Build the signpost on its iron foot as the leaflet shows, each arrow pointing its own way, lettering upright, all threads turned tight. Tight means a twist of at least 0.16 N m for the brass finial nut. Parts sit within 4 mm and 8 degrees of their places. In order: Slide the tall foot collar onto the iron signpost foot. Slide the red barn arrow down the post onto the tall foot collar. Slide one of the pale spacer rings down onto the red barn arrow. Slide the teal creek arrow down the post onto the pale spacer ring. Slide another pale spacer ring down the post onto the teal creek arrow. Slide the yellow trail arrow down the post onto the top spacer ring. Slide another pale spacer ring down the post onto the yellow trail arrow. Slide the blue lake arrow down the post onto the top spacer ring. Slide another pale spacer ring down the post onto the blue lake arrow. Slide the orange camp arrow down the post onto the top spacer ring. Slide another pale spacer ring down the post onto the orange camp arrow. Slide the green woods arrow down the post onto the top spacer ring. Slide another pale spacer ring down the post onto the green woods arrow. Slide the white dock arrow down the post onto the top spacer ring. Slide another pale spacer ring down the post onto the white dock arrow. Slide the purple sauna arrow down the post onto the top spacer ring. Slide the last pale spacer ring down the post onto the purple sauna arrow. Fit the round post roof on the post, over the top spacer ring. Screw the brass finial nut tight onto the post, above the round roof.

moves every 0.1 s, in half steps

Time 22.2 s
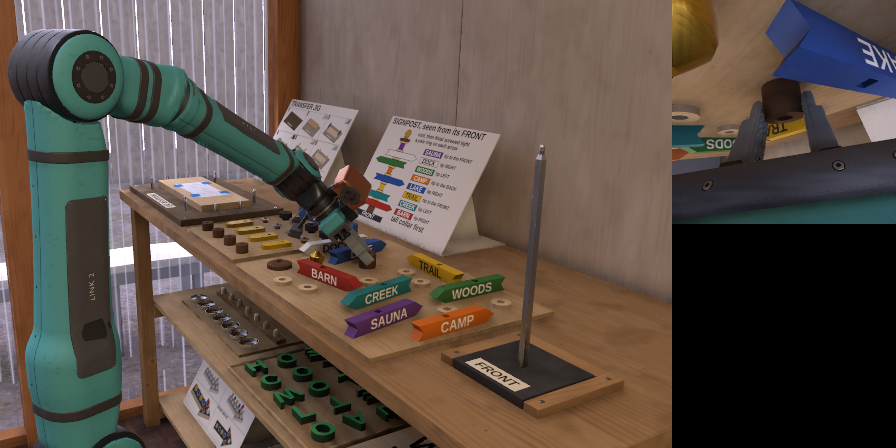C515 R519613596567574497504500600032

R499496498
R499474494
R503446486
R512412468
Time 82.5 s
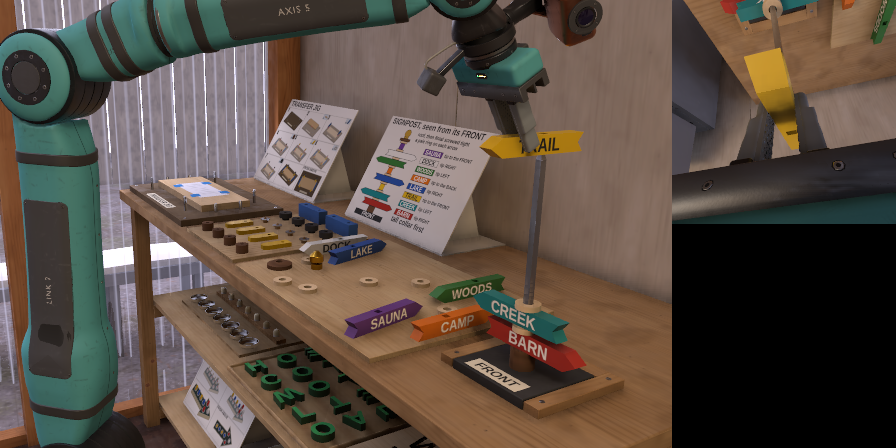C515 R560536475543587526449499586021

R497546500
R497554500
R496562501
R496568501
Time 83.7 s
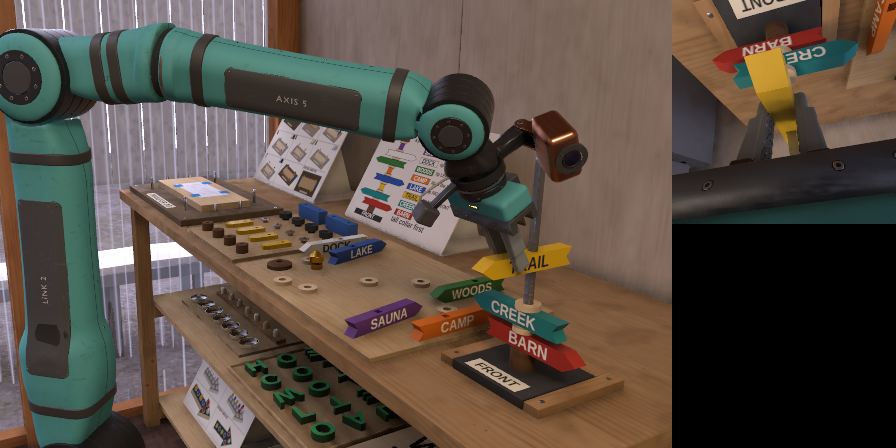C515 R560578475543587526449499586021

R496580501
R496558501
R496534501
hold
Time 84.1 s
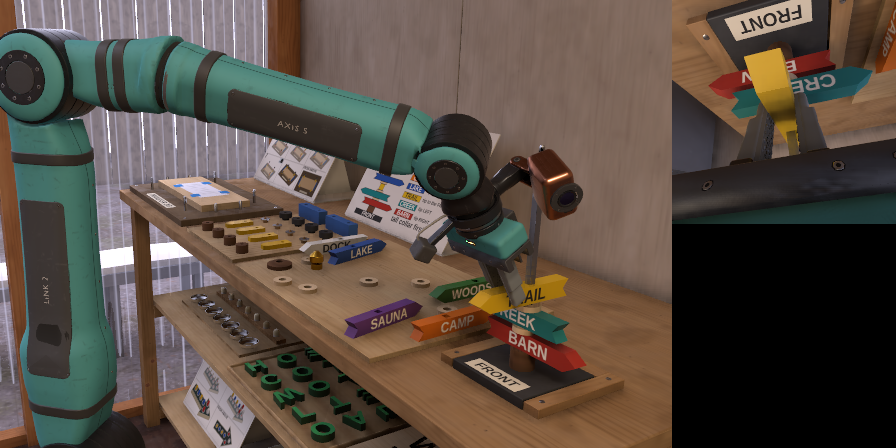C515 R560588475543587526449499586021

R497502500
hold
hold
R497496500500502500523
hold
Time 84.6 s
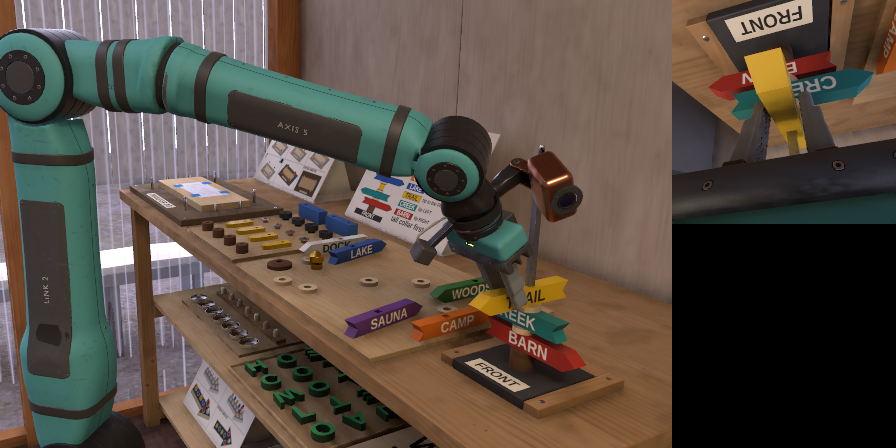C515 R560588475543587525450499586040

hold
hold
R485482497
R464456491499498498500
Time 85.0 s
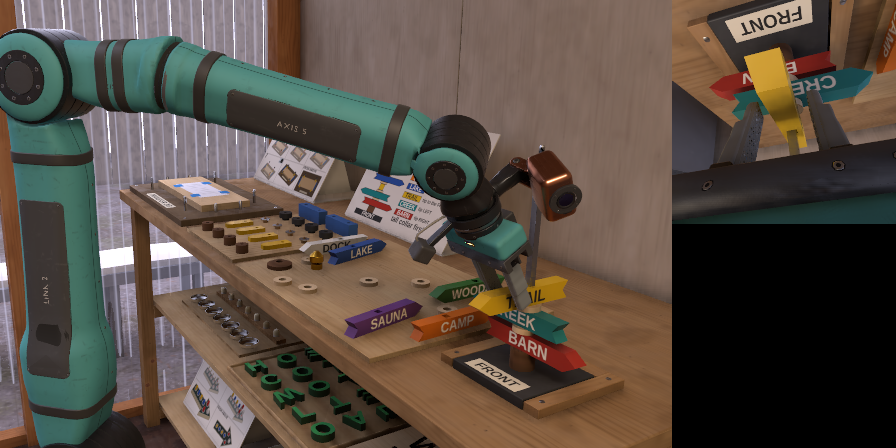C515 R559587475543587525450499587044

R436426498
R411406521
R399408557
R397426596
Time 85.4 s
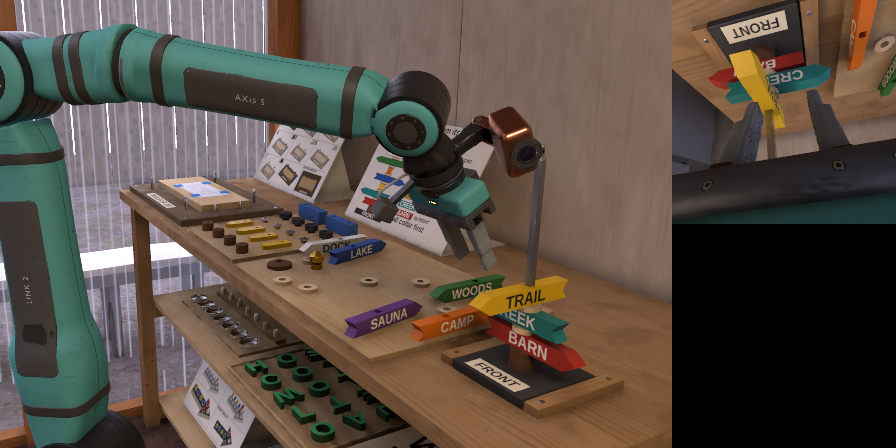C515 R548575477544586525449500586044

R404454622500498500500
R414480640502496499500
R422500649505490496507
R431516654506484492500
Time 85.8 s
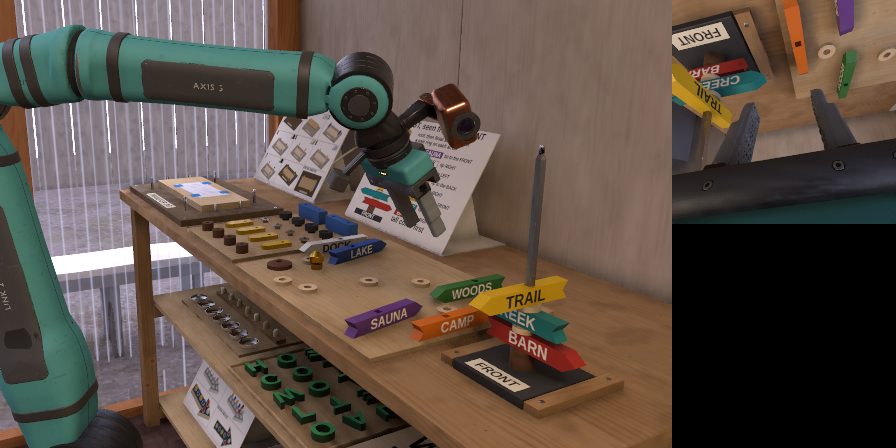C515 R532570502544586526447501585051

R437532656508478491509
R443542656510474490500
R446552656511474489500
R450560653513474488500
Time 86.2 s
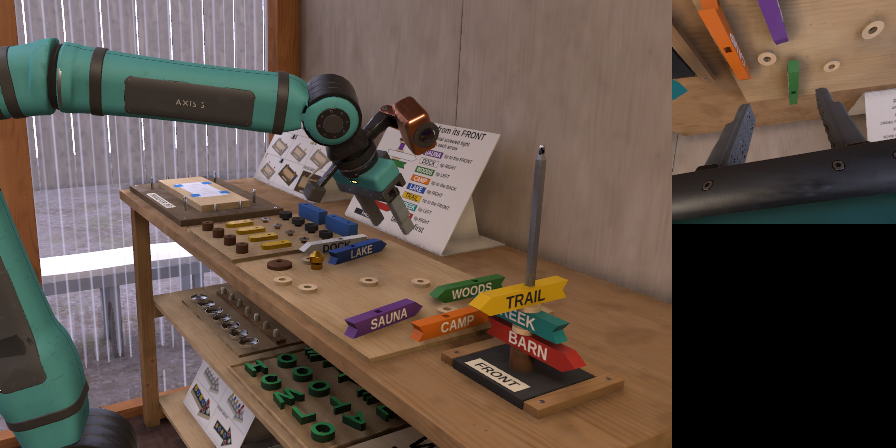C515 R523577527545582536436501577060

R453570651514474488500
R457578647512472490500
R464588641511474491500
R469594632509478492500
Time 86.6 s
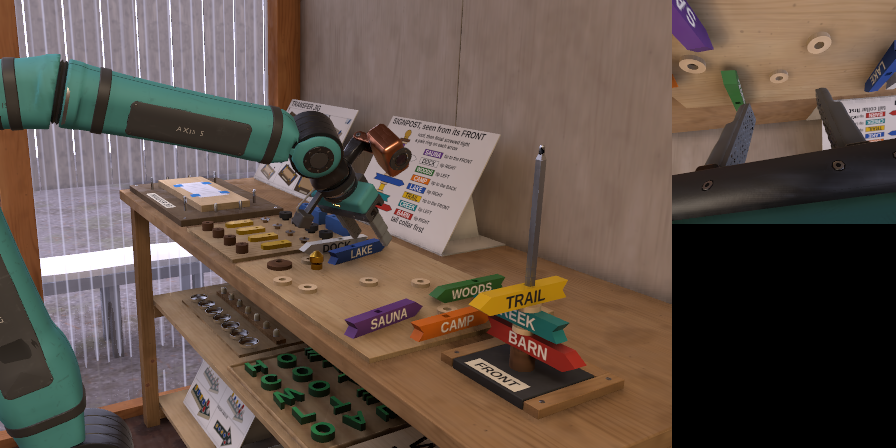C515 R516590551544577547426501567060

R477594611509486495500
R487588587507492496500
R494568556
R498542529
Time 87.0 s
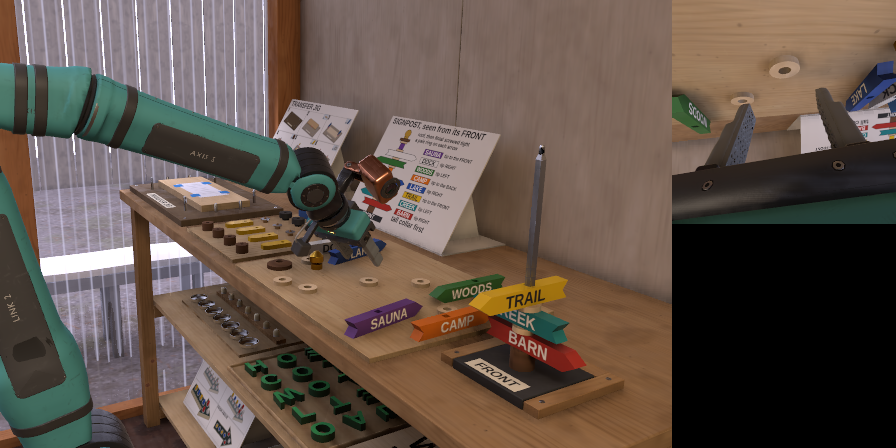C515 R514603565543574551423501564060

hold
hold
hold
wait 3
R501498497
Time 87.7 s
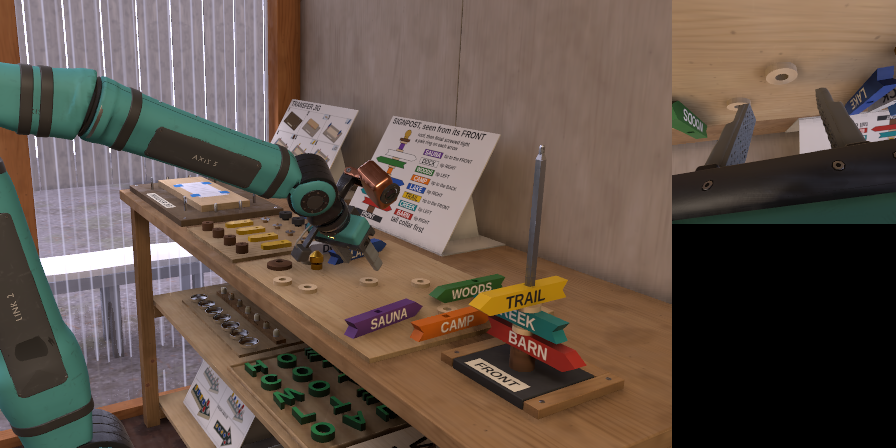C515 R514605566543574552423500564060

hold
hold
hold
R509520509
R518542520
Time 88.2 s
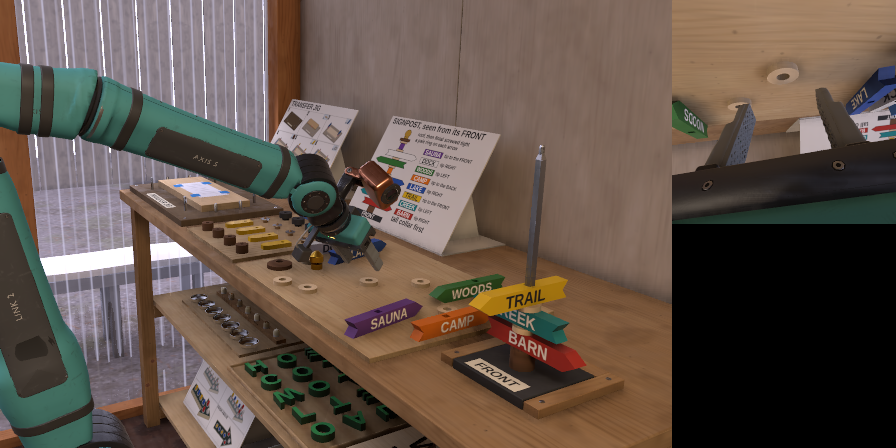C515 R515605566543574552423500564060

R524556529
R521552528
R512532517
R503516507
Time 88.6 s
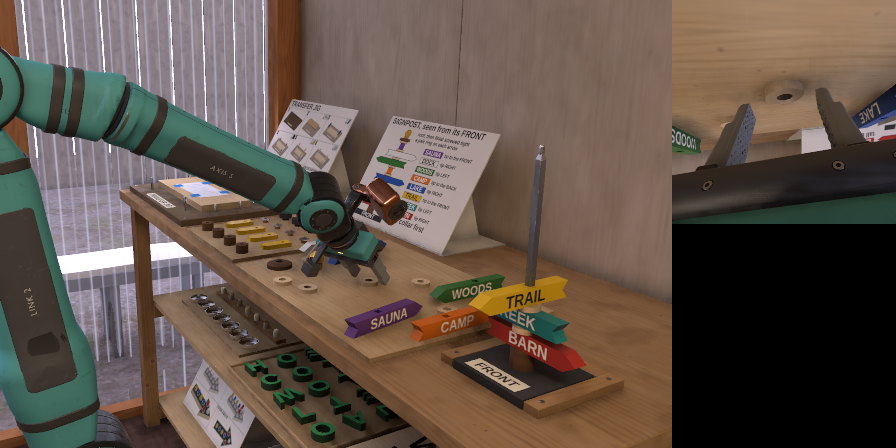C515 R518614570543574552423500563060

R500504500500500500500
hold
hold
hold
R500496500500500500460
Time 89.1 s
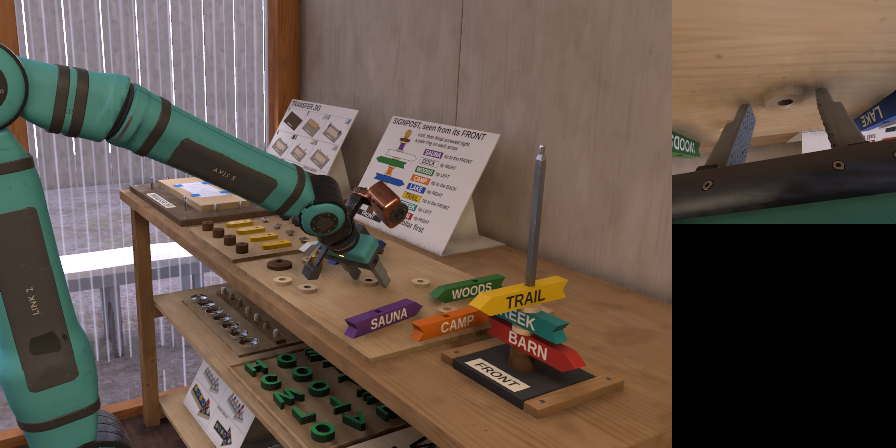C515 R518615570543574552423500563060

R498496501500500500460
R498498501500500500460
R497498499500500500490
R500482496500500500490
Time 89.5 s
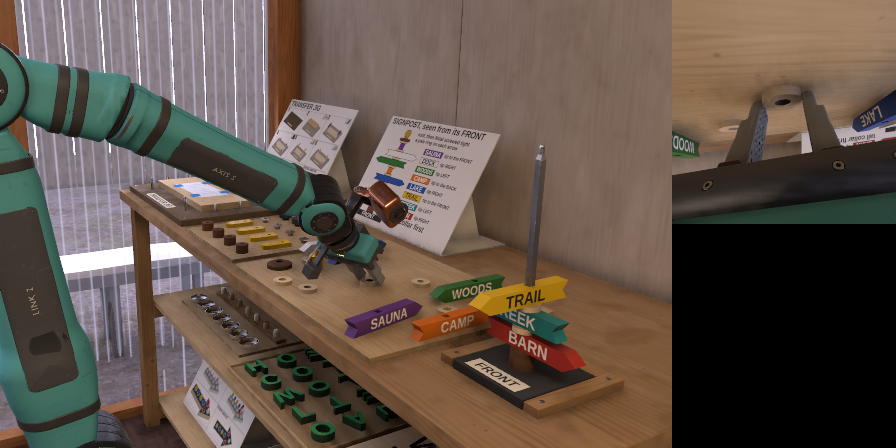C515 R518615571543574551423500563035

R502454490500500500490
R510418478500502500500
R520386461500504500500
R533368441500510500500
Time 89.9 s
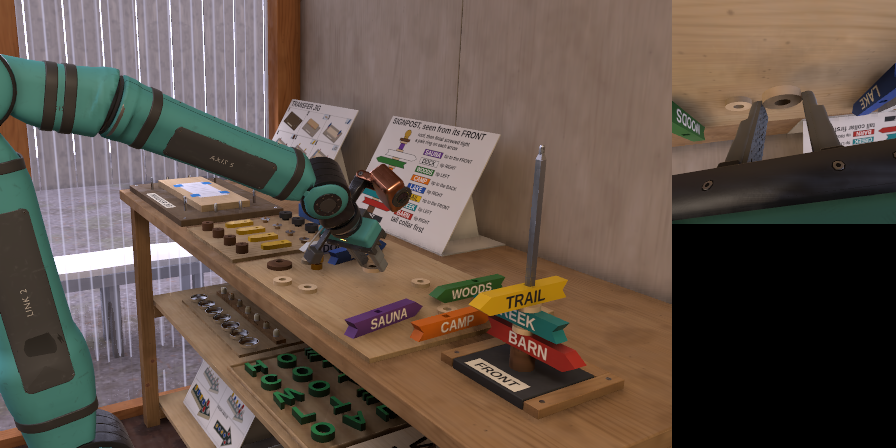C515 R520604568543574551423500564035

R542362424500516500500
R549366411500524500500
R554372402500530500500
R559378394499534498500
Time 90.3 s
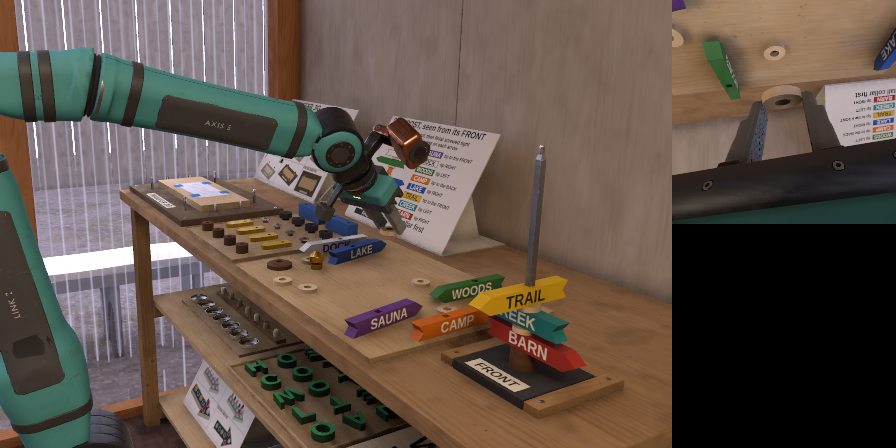C515 R527583554548575547431499572035

R562380388499536498500
R564384385499538498500
R563388383499538498500
R565392380499538498500
